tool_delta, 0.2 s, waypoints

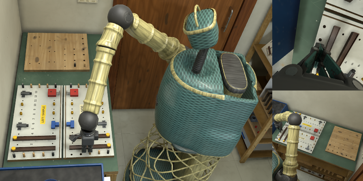R -46 1409 916, 1 100 0, -13 0 99, 0. Base. Camera 1472, 10 72 69, 99 -14 0

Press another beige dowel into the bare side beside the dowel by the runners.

R500502516499501500501 B500500500
